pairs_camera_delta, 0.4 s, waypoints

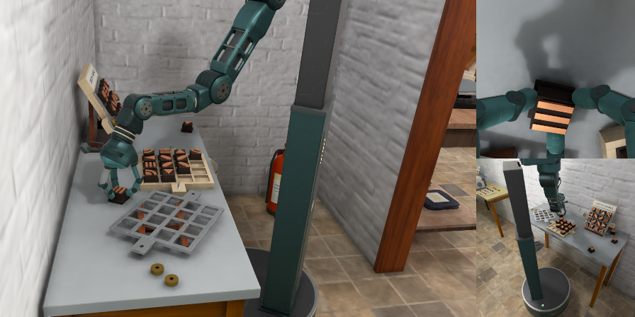R -332 88 1218, -14 87 47, 50 -35 79, 38, tips 0 -28 151, 23 13 152, -23 13 151. Base. Camera 637, 9 -91 -41

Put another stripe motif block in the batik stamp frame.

position x=+2 y=-12 z=-5 rotation rx=+0.0 ry=+0.0 rz=+0.0 grip=-15 thumb thumb_x=+0 thumb_y=+8 thumb_z=-2 index index_x=-12 index_y=-7 index_z=-5 middle middle_x=+11 middle_y=-6 middle_z=-4 | base forward=+0 left=+0 turn_left=+0.0
